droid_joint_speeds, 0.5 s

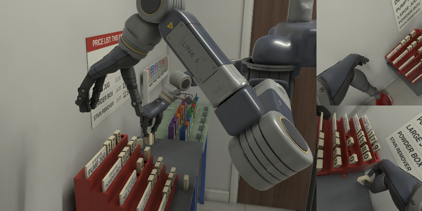R joints 44 74 -95 100 64 -44 -1, 512 -55 153, 20 1 -98, 51 85 11, 2, tips 15 35 124, 16 59 125, 7 44 64, -10 41 58, -21 41 52. L joints 92 88 -44 104 92 -99 11, 373 418 411, 0 0 -100, -100 0 0, 96, tips 15 12 123, 21 -106 124, 4 -106 125, -13 -107 122, -28 -104 102. Torso joints 634. Base. Camera 44 961 610, 37 -88 -30, -92 -39 0

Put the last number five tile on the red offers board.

[-1.01, -0.26, 0.51, 0.08, -1.17, -1.43, 1.80, 1.00, 0.000, 0.000, 0.000, 0.000, 0.000, 0.000, 0.000, 0.000, 0.000, 0.000, 0.000, 0.000, 0.000, 0.000, 0.000, 0.00, 0.01, 0.01, -0.01, 0.01, 0.00, 0.00, 0.00, 0.000, 0.000, 0.000, 0.000, 0.000, 0.000, 0.000, 0.000, 0.000, 0.000, 0.000, 0.000, 0.000, 0.000, 0.000, -0.004, 0.000, 0.000, 0.000]
